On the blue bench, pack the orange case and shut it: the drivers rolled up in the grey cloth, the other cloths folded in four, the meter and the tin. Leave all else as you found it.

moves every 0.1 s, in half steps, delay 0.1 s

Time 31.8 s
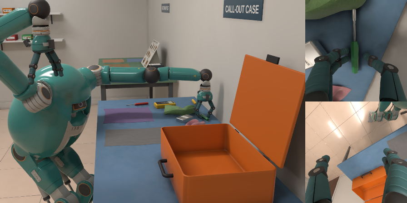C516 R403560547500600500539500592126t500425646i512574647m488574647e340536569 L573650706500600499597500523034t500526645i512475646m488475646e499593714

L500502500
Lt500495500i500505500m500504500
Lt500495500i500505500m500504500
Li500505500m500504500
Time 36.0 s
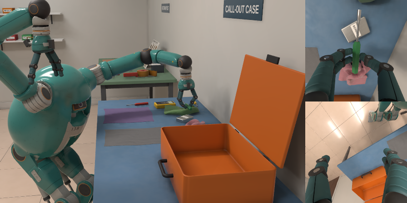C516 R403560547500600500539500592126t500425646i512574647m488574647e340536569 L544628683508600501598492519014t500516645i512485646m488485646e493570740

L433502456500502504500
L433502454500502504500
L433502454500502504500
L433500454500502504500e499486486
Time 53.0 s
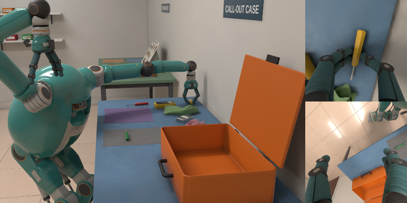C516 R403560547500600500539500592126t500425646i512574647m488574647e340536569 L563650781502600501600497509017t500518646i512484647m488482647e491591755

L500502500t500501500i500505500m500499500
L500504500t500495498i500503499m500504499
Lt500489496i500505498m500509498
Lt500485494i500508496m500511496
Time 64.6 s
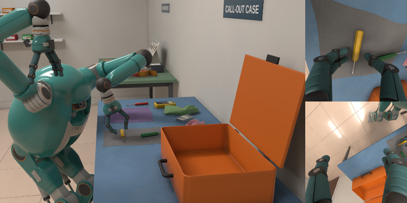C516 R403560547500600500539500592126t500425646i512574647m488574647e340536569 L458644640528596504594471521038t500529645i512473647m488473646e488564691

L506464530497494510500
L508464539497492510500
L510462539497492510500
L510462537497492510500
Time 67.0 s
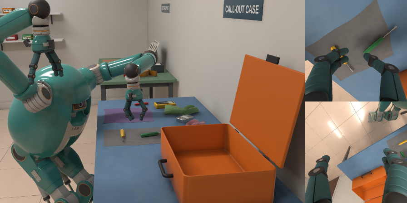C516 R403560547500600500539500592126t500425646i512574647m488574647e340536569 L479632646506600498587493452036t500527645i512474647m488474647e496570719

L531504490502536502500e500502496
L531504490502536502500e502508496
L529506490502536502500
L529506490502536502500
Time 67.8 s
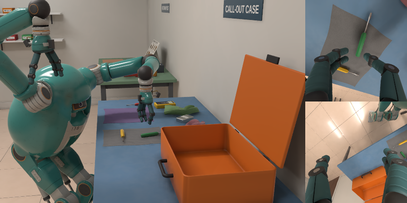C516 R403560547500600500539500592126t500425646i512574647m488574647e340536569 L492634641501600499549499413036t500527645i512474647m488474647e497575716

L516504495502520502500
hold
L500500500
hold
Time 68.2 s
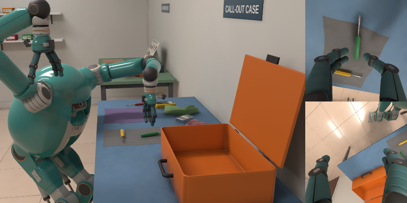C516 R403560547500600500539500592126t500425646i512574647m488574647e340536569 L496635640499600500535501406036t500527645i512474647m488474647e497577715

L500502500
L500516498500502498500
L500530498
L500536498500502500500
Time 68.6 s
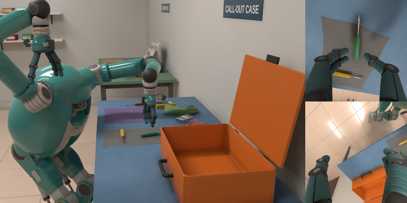C516 R403560547500600500539500592126t500425646i512574647m488574647e340536569 L496638640500600500534500406036t500527645i512474647m488474647e497577715

L500536498500504500500
L500538496
L500534496498502498500
L500520498
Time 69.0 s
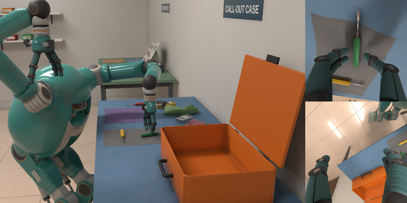C516 R403560547500600500539500592126t500425646i512574647m488574647e340536569 L496646639500600500532500405036t500527645i512474647m488474647e498581714

L500508500500500500500
hold
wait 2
L500502500
L500504500
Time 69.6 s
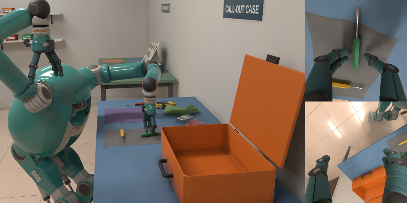C516 R403560547500600500539500592126t500425646i512574647m488574647e340536569 L496648639501600500532500405036t500527645i512474647m488474647e498583714

L500506502
L500506500
L500508500
L500508500
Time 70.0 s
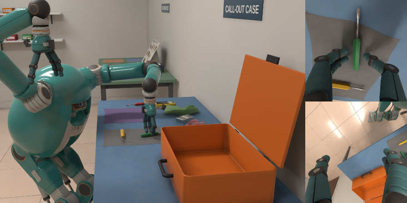C516 R403560547500600500539500592126t500425646i512574647m488574647e340536569 L496649639501600500532500405036t500527645i512474647m488474647e498583714

L500506500
L500506500500502502500
L500506500
L500506500500500500500
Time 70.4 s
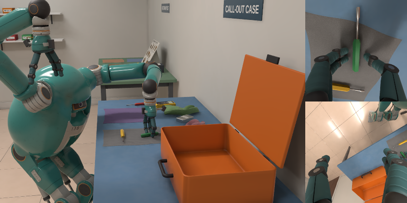C516 R403560547500600500539500592126t500425646i512574647m488574647e340536569 L496650639500600500531500405036t500527645i512474647m488474647e498584714

L500508500
L500500500
hold
hold
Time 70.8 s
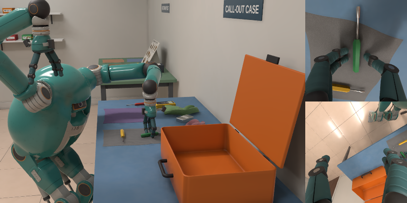C516 R403560547500600500539500592126t500425646i512574647m488574647e340536569 L496650639500600500531500405036t500527645i512474647m488474647e498585714

hold
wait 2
L500498500
hold
hold
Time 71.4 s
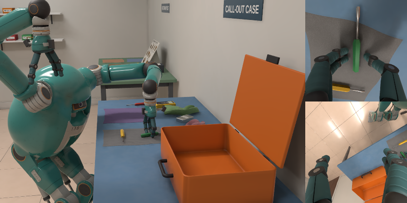C516 R403560547500600500539500592126t500425646i512574647m488574647e340536569 L496650639500600500531500405036t500527645i512474647m488474647e498585714

hold
Lt500496501i500506500m500505500
hold
Lt500496500i500506500m500505500
Lt500494500i500506500m500505500
Lt500494500i500506500m500505500
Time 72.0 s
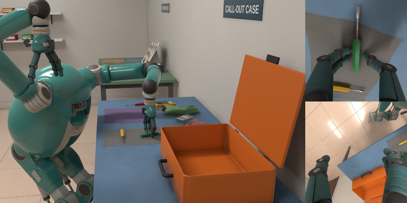C516 R403560547500600500539500592126t500425646i512574647m488574647e340536569 L496650639500600500531500405028t500523646i512479647m488478647e498584714

Lt500495500i500506500m500505500
Lt500495500i500506500m500505500
Lt500497500i500501500m500505500
Lt500499500m500505500
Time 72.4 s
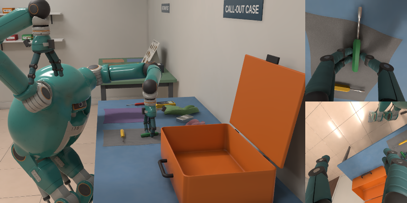C516 R403560547500600500539500592126t500425646i512574647m488574647e340536569 L496650639500600500531500405017t500518646i512485647m488483647e498584714

Lt500496498i500505498m500502499
Lt500492497i500509497m500504498
Lt500488495i500511496m500507497
Lm500508497
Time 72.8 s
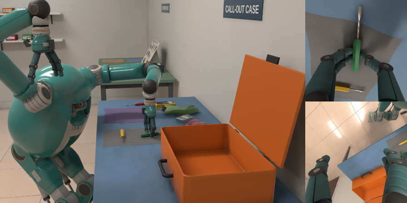C516 R403560547500600500539500592126t500425646i512574647m488574647e340536569 L496650639500600500531500405015t500517646i512485647m488485647e498584714

Lt500488495
hold
Lt500489496
hold
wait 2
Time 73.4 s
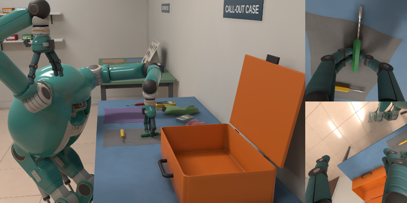C516 R403560547500600500539500592126t500425646i512574647m488574647e340536569 L496650639500600500531500405014t500516645i512486647m488485647e498585714

hold
L500494500
L500488500
L500486502
L498486502500498500500
L494480500500490500500
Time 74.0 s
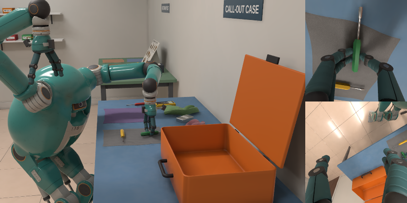C516 R403560547500600500539500592126t500425646i512574647m488574647e340536569 L496648639500600500531500405014t500516645i512486647m488485647e498584714

L488476499500484500500
L484472499500480500500
L482474499500478502500
L482484497502474504500
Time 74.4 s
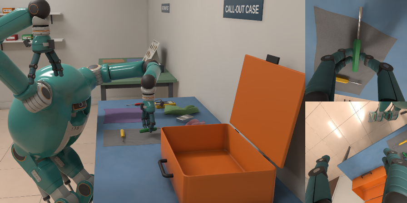C516 R403560547500600500539500592126t500425646i512574647m488574647e340536569 L494643639500600500541500409014t500516645i512486647m488485647e498581714

L480496497504470506500
L478500497504468506500
L480500497504468506500
L480500499504468506500
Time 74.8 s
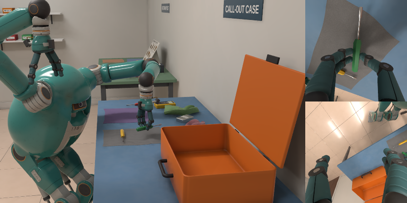C516 R403560547500600500539500592126t500425646i512574647m488574647e340536569 L489641639497600501560503420014t500516645i512486647m488485647e498580712

L480500499504468506500
L478500497504468508500
L478498497504468508500
L480500499504468506500
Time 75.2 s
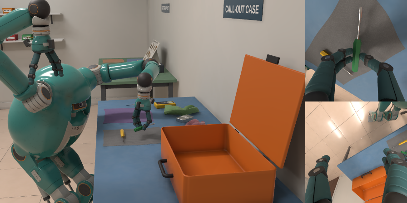C516 R403560547500600500539500592126t500425646i512574647m488574647e340536569 L484641638491600503578509437014t500516645i512486647m488485647e497580711

L480500499504468506500
L480500497504468506500e500490500
L478500497504468506500e498492498
L478498499502468506500
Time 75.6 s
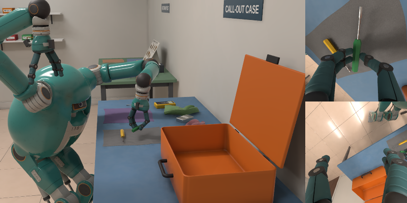C516 R403560547500600500539500592126t500425646i512574647m488574647e340536569 L480641638486599503590514459014t500516645i512486647m488485647e497579711

L478500499502468508500
L482500499504468508500
L480498499504468506500
L478498499504468506500
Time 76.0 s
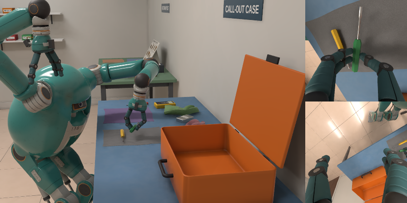C516 R403560547500600500539500592126t500425646i512574647m488574647e340536569 L475641637480598500596520483014t500516645i512486647m488485647e497579711

L480500499504468506500
L480500497504468506500
L480500499504470506500
L486506499502482504500
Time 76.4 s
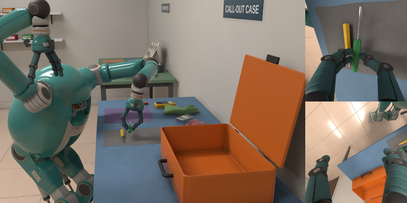C516 R403560547500600500539500592126t500425646i512574647m488574647e340536569 L470641637476597498597524507014t500516645i512486647m488485647e497579712

L492514500
L494516500
L494514498
L496508498
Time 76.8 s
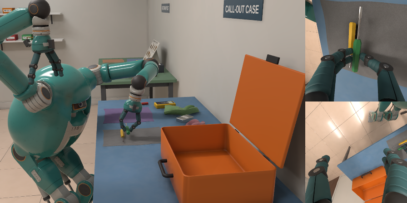C516 R403560547500600500539500592126t500425646i512574647m488574647e340536569 L468643637475597497595526515014t500516645i512486647m488485647e497580712

hold
hold
L500506502
L502510500
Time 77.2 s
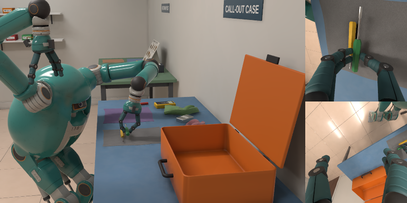C516 R403560547500600500539500592126t500425646i512574647m488574647e340536569 L467644636475597497595526515014t500516645i512486647m488485647e497580711

L502510500m500509496
L502510500
hold
hold
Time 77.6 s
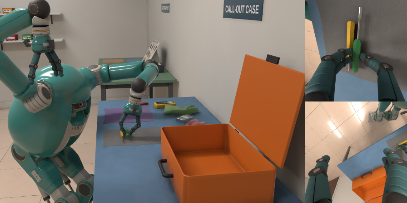C516 R403560547500600500539500592126t500425646i512574647m488574647e340536569 L468647637474597497595526515014t500517645i512486647m488485646e498581711

hold
Lt500494498i500505498m500504498
L500500500t500501500i500501500m500501500
Lt500502500i500498500m500499500
Lt500503500i500497500m500497500
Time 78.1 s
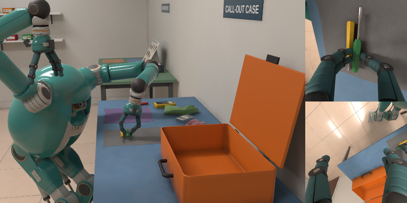C516 R403560547500600500539500592126t500425646i512574647m488574647e340536569 L468647637474597497595526515016t500518646i512485647m488485646e498582711

Lt500503500i500496500m500496500
Lt500507500i500491500m500492500
hold
Lm500494501
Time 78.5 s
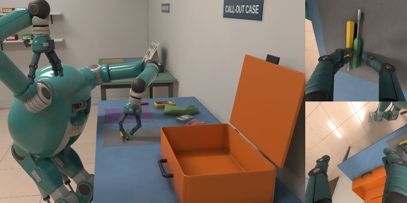C516 R403560547500600500539500592126t500425646i512574647m488574647e340536569 L468647637474597497595526515027t500523646i512479647m488479646e498582711

hold
Lm500498500
hold
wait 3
L500488500500502496500
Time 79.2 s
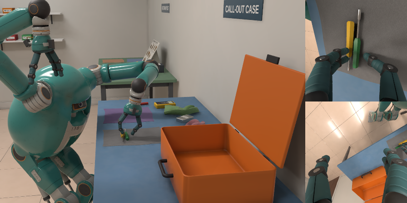C516 R403560547500600500539500592126t500425646i512574647m488574647e340536569 L468647637474597497595526515034t500526646i512475647m488475646e498582712

L502474502500502492500
L502468504501502488500
L504470506501504488500
L507466522501510488500
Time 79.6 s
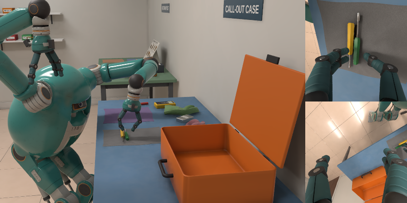C516 R403560547500600500539500592126t500425646i512574647m488574647e340536569 L468641637481598497597519514034t500526646i512475647m488475646e497578711

L510460541501514486500
L511458551501514484500e493462544
L511458551501514484500e491460548
L511460551501516486500
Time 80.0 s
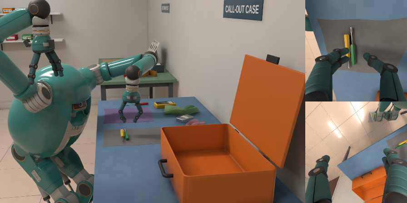C516 R403560547500600500539500592126t500425646i512574647m488574647e340536569 L471633646492600499600508504034t500526646i512475647m488475646e496571718

L511462547501514486500
L506476528502508492500
hold
L500500500500500500500
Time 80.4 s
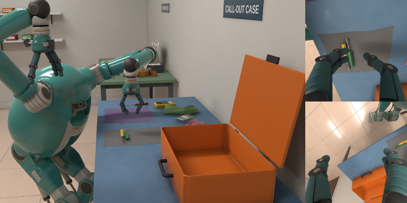C516 R403560547500600500539500592126t500425646i512574647m488574647e340536569 L473626654499600500600500496034t500526646i512475647m488475646e494565726

hold
L500500500
hold
B499497505
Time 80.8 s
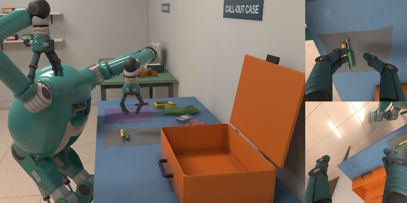C516 R403560547500600500539500592126t500425646i512574647m488574647e340536569 L473626654500600499600500496034t500526646i512475647m488475646e494565726

B498492513
B497486523
B497480531
B496475539
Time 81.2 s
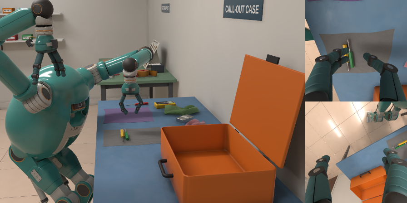C516 R407560546500600500534500594126t500425646i512574647m488574647e342536565 L471626656500600499600500501034t500526646i512475647m488475646e490565728

B495472546
B495469551
B495467555
B494465557
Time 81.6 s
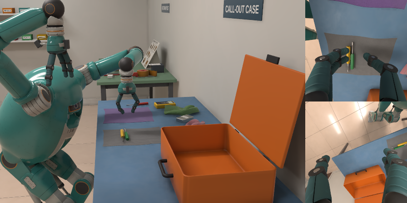C516 R419560541500600500521500598126t500425646i512574647m488574647e351536552 L466626659500600499599500515034t500526646i512475647m488475646e476565733

B494464558
B494465557
B495467554
B495469550
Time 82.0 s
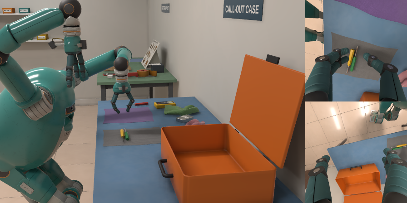C516 R434560537500600500503500600126t500425646i512574647m488574647e365536536 L460626661500600499595500532034t500526646i512475647m488475646e456565736

B496472545
B496477538
B496482530
B497487521
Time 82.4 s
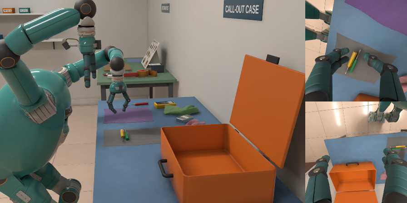C516 R446560535500600500490500599126t500425646i512574647m488574647e379536525 L455626662500600499590500544034t500526646i512475647m488475646e440565736

B499493512
hold
hold
hold
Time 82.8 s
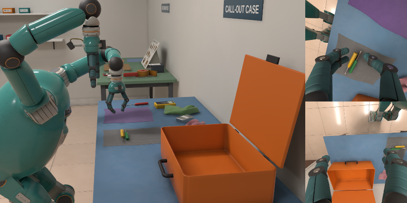C516 R449560536500600500487500599126t500425646i512574647m488574647e383536523 L454627663500600499588500547034t500526646i512475647m488475646e436565736

hold
hold
hold
hold
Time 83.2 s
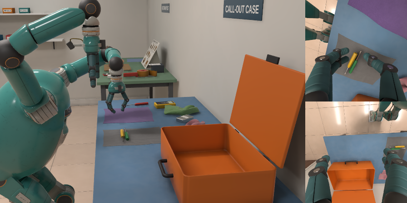C516 R448560536500600500487500599126t500425646i512574647m488574647e383536523 L454626663500600499588500547034t500526646i512475647m488475646e436565736

L506502528500514500500i500499499m500499500
L513502557500528500500
L516502567500534500500t500501500
L516504567500534500500i500499500
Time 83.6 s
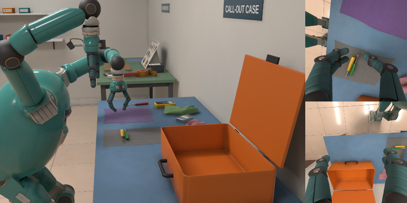C516 R448560536500600500487500599126t500425646i512574647m488574647e383536523 L456627671500600499594501535035t500526646i512475646m488474646e433567741

L516504565500534500500
L516502565502534500500
L516504565502532498500
L514504565500532498500
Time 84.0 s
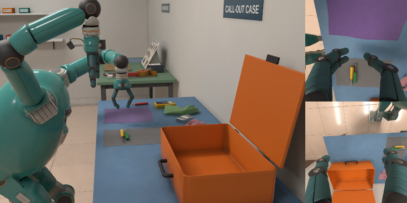C516 R448560536500600500487500599126t500425646i512574647m488574647e383536523 L459627685499600499600501509036t500527646i512474646m488474646e425570751

L514502567500534500500e460500530
L516502567502534500500e464502526
L516502565502534500500e466504524
L516504565502534500500e469508522
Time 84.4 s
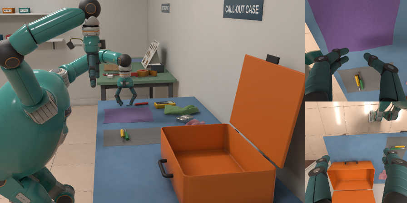C516 R448560536500600500487500599126t500425646i512574647m488574647e383536523 L463628700500600499599500484036t500527646i512474646m488474646e416572758

L514504565500534500500e469508520
L514504565500534500500
L516502565502534498500
L516502565502534498500
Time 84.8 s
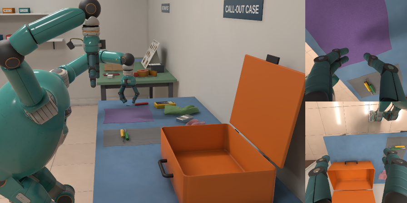C516 R448560536500600500487500599126t500425646i512574647m488574647e383536523 L466629714499600499591500459036t500527646i512474646m488474646e409573762

L516502565500532500500
L514504565500532500500
L514504565500534500500
L514502565502534500500
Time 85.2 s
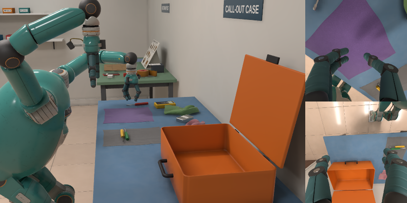C516 R448560536500600500487500599126t500425646i512574647m488574647e383536523 L470630729500600499578500438036t500527646i512474646m488474646e405575765

L516502565502534500500
L516504563500534500500
L516504565500534498500
L514502565502534498500e494496502
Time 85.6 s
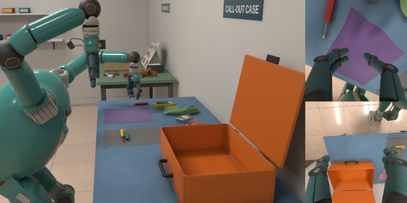C516 R448560536500600500487500599126t500425646i512574647m488574647e383536523 L473630743499600499560500420036t500527646i512474646m488474646e402576766

L514502565502534500500
L516502565500534500500
L516504565500534500500
L514504563500534498500
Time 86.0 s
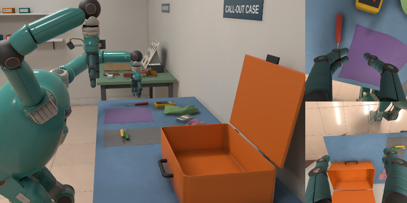C516 R448560536500600500487500599126t500425646i512574647m488574647e383536523 L476631758499600499537500407036t500527646i512474646m488474646e402576766

L514504563502534498500
L514502561502530500500
L510502539500520500500
hold
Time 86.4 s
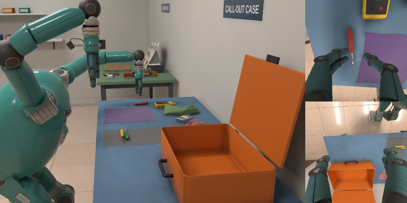C516 R448560536500600500487500599126t500425646i512574647m488574647e383536523 L480631771500600500515500401036t500527646i512474646m488474646e405578766

hold
hold
L500514504502496500500
L500530506502492500500
